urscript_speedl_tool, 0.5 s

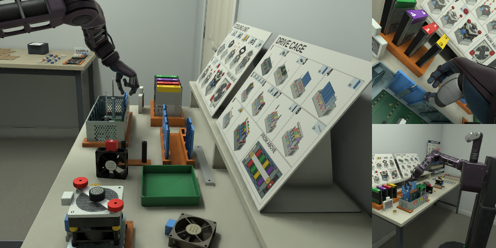R -193 322 1090, 0 100 -2, 99 0 15, 16, tips 13 25 104, 20 54 105, 6 53 105, -8 34 55, -18 33 49. Base. Camera 458, 2 37 93, 100 -6 0

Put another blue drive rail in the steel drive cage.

speedl(in_tool([-0.130, 0.113, -0.023, 0.02, 0.02, 0.03]), a=5)
rq_move(200)
set_thumb([0.000, -0.002, 0.000])
set_index([0.000, 0.000, 0.000])
set_middle([0.000, 0.002, 0.000])
set_ring([0.000, 0.000, 0.000])
set_little([0.000, -0.001, 0.002])
set_base([0.000, 0.000, 0.000])
